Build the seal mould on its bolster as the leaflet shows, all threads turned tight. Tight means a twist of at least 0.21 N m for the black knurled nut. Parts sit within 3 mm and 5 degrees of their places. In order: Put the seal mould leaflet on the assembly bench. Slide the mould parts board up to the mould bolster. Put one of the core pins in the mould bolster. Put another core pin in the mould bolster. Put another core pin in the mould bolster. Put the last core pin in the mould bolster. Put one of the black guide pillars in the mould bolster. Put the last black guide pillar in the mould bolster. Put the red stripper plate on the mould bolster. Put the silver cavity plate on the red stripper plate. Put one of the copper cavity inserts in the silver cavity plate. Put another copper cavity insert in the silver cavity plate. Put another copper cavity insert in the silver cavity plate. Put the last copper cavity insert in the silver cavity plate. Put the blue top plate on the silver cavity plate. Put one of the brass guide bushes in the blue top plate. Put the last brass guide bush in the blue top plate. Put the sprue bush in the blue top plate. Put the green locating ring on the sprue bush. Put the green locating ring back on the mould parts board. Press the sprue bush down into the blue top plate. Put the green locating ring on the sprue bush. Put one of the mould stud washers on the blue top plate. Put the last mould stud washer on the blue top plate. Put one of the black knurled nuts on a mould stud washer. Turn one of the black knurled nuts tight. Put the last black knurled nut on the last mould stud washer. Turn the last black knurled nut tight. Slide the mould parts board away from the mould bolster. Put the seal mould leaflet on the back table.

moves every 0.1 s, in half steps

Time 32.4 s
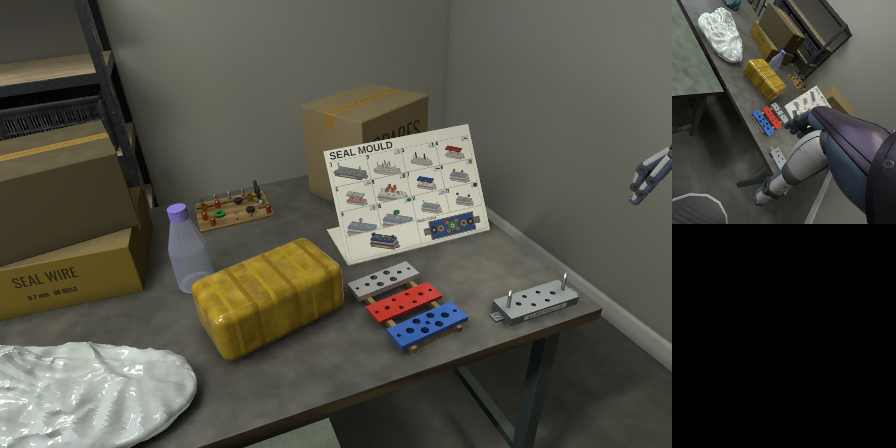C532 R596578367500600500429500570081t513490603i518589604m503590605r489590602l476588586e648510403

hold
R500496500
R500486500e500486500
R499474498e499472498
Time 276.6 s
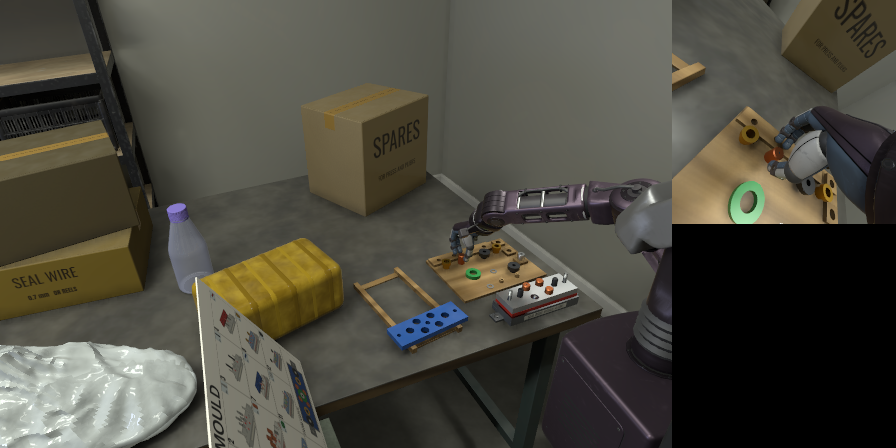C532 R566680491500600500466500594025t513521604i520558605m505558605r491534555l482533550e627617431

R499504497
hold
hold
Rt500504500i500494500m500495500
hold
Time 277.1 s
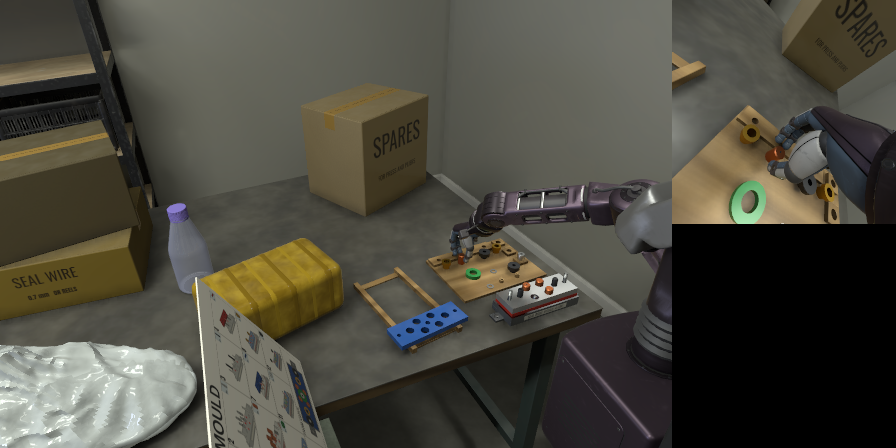C532 R566680491500600500466500594023t513522604i520557606m505557605r491534555l482533550e627617431

Rt500504500i500494500m500495500
Rt500503501i500494500m500495500
Rt500503500i500494500m500495500
Rt500504500i500494500m500494500
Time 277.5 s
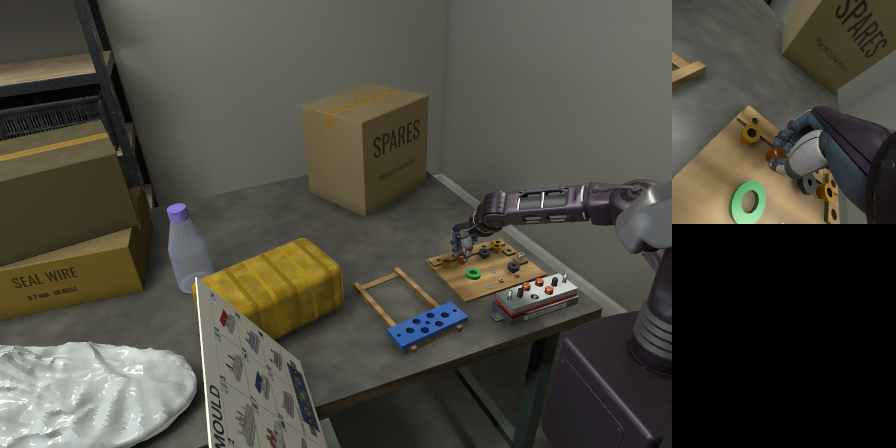C532 R566680491500600500466500594013t513525605i520550606m505550606r491534555l482533550e627617431

Rt500503499i499498499m500499499
Rt501510497i499496498m500497498r500500499
Rt502517495i498493497m500494497r500500497l501500498
Rt502520493i498491496m499492496
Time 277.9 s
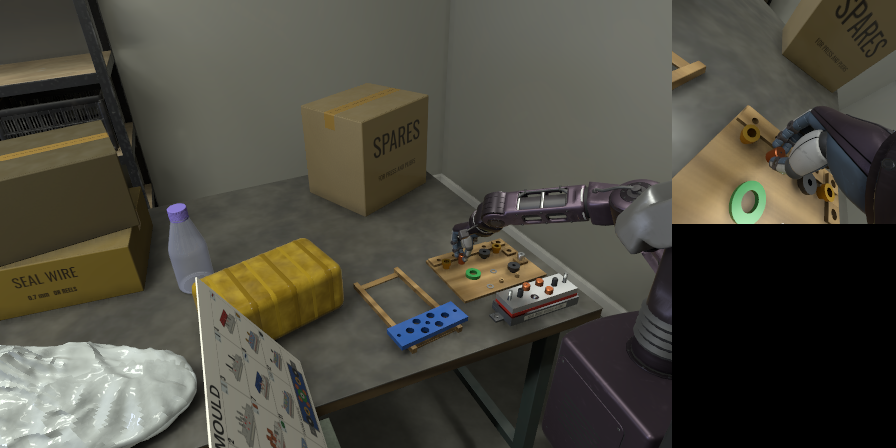C532 R566680491500600500466500594010t513527604i520549606m506550605r491534554l482533549e627617431

Rt502518494m499491496
Ri498490496r500500498l501500498
Rr500500498
Rr500500498l500500498
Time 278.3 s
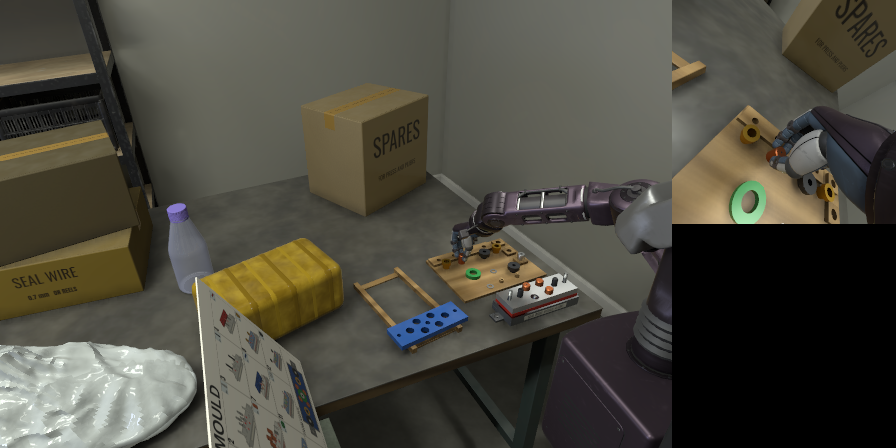C532 R566680491500600500466500594009t513527604i520548605m505549605r492534552l483533547e627617431

hold
Ri498491497r500500498l500500498
R501490496
R504474489
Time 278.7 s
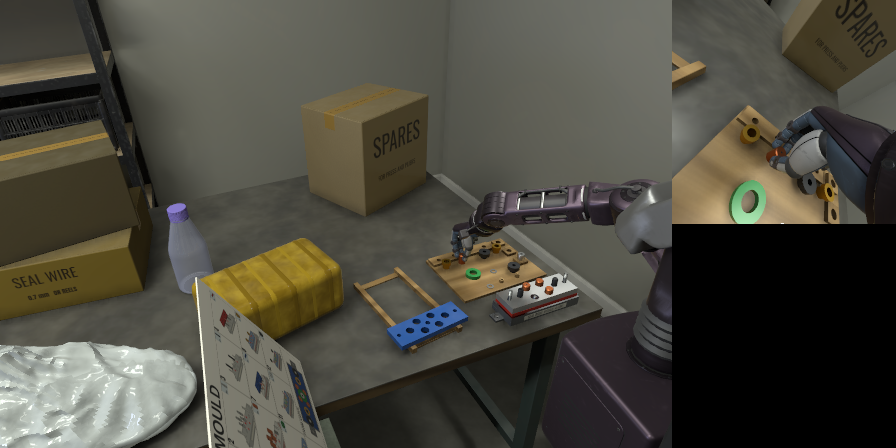C532 R566680491500600500466500594009t513527604i521547605m505549605r492533549l482533545e627617430

R516464470r500501498l500501499
R534464444e556454483
R547468423
R553472412
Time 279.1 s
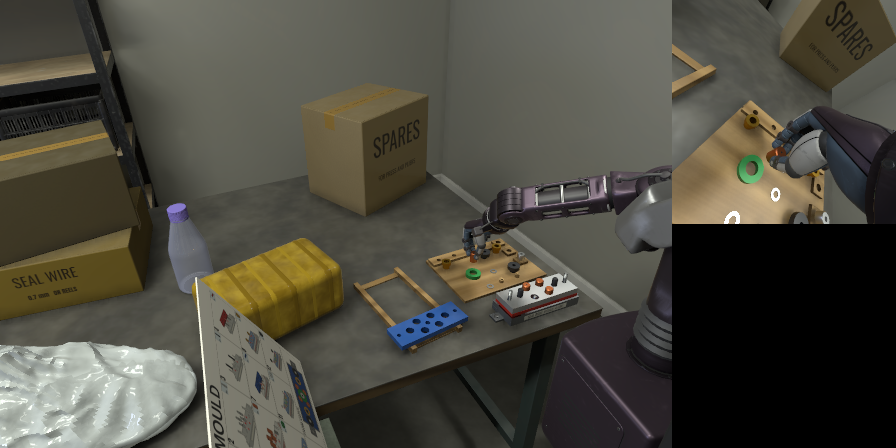C532 R572673481500600501466499594009t513527604i521547605m505549605r492534548l482534544e637609427

R554476408
R554476408
R554476408e575476460
R554476406e572480456
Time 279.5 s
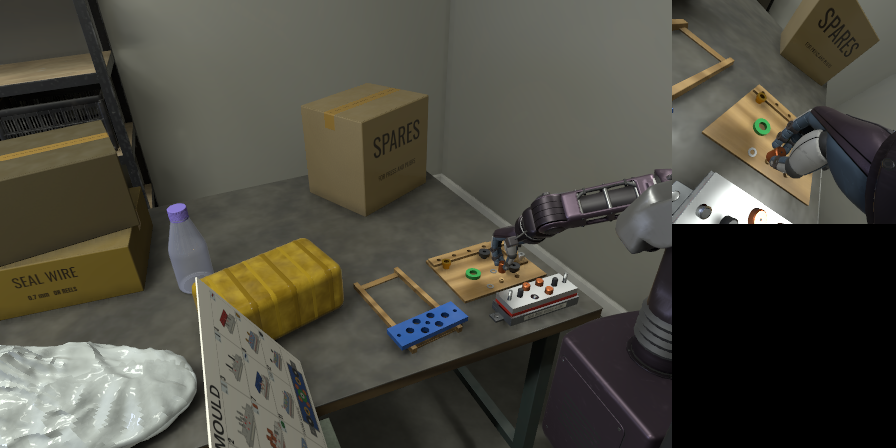C532 R584668463499600501466499594009t513527604i521547605m505549605r492534548l482534544e654604420

R553482412e567490457
R548494419e562498460
R535508438
R520522465
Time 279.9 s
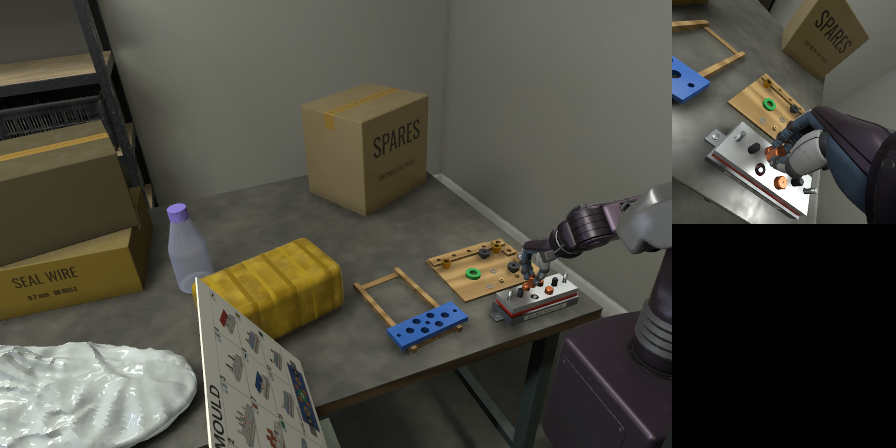C532 R593666447499600501466499594009t513527604i521547605m505549605r492534548l482534544e666604412

R507524485
hold
hold
hold
hold
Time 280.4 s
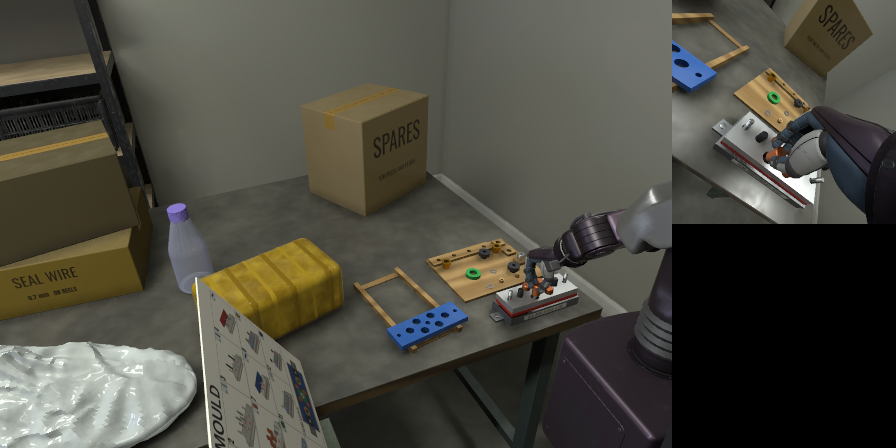C532 R595669445500600500466500594009t513527604i521547605m505549605r492534548l482534544e667605412

hold
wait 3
R499502497502500501500
R499504497504500501500
R499504497
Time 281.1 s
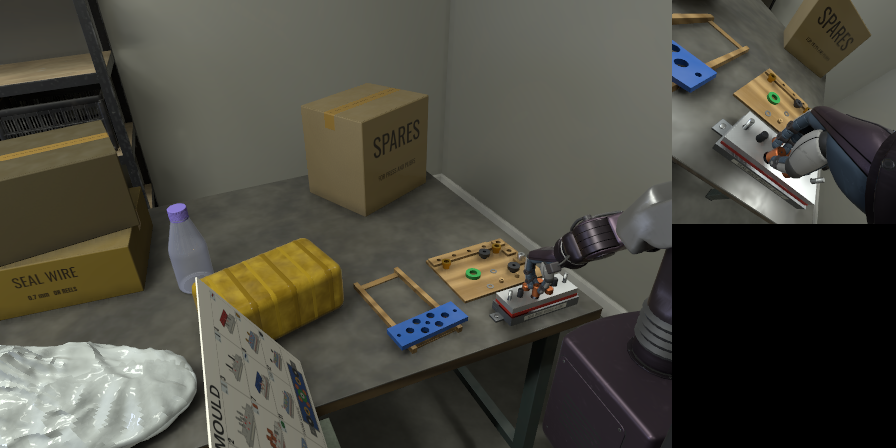C532 R595670445499600502466498594009t513527604i521547605m505549605r492534548l482534544e667606413

R497506497502500501500
R497510497
R499510497
R498506499
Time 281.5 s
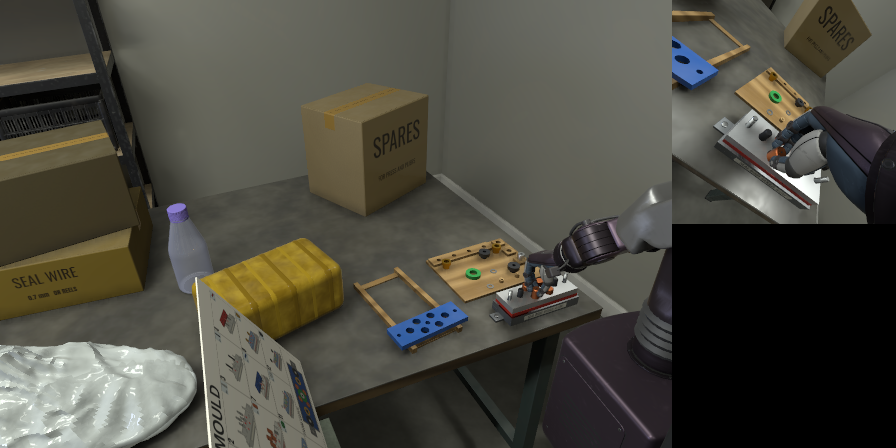C532 R594672445499600502466498594009t513527604i521547605m505549605r492534548l482534544e667607413

R498502499
hold
hold
R499504497m500490495r500501499l500501499
R499508497
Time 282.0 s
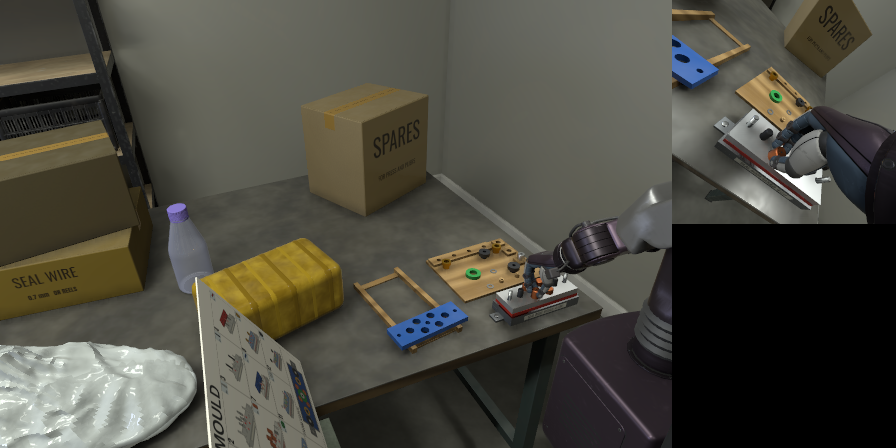C532 R594673445499600502466498594009t513527604i521547605m505549605r492535547l482534543e667608413

R498512499
R498510499
R498506499
hold
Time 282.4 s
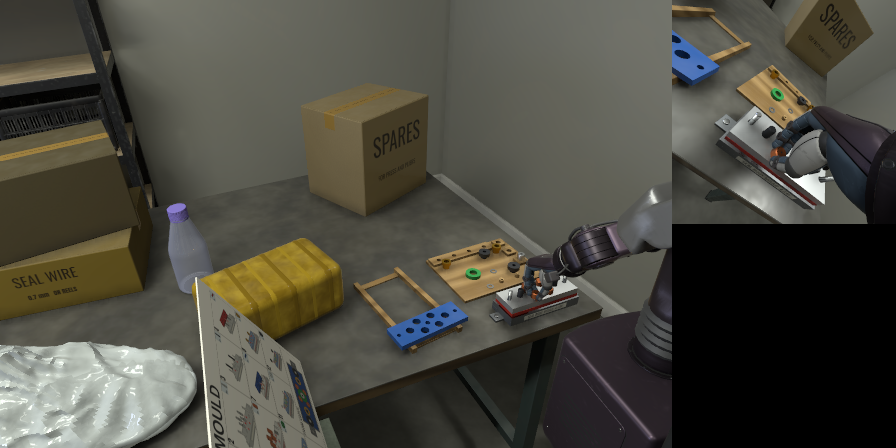C532 R594674445499600502466497594009t513527604i521547605m505549605r492535547l482535543e667609414

R498502499
hold
hold
Rt500509497i499496498m500495498
Rt499500500i500499500m500499500
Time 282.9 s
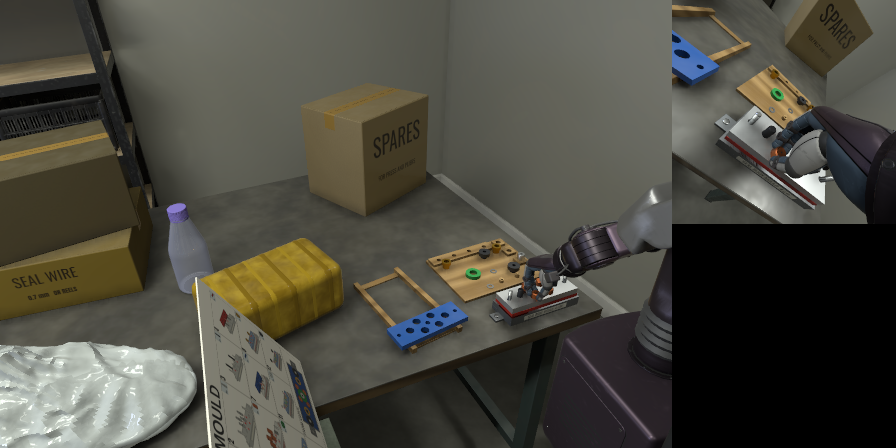C532 R594674445499600502466497594009t513527604i521547605m505549605r492535547l482535543e667609414

Rt500498500i500502500m500502500
Rt500496500i500504500m500505500
Rt500496500i500505500m500506500
R498500499
